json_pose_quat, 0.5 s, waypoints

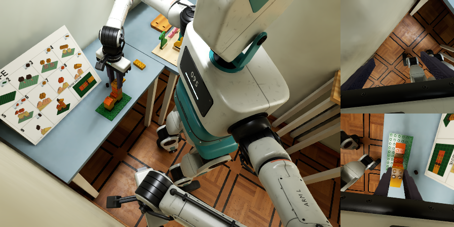R 337 -255 145, 0 0 -100, 64 -77 0, 30. L 355 261 235, 0 0 -100, 0 -100 0, 128. Base. Camera 412 307 927, -29 -40 -87, -93 33 16
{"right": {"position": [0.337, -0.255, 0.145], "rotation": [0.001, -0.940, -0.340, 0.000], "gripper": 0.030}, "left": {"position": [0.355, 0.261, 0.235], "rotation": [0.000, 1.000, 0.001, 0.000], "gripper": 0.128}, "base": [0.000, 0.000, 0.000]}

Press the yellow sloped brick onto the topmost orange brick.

{"right": {"position": [0.337, -0.255, 0.130], "gripper": 0.020}}
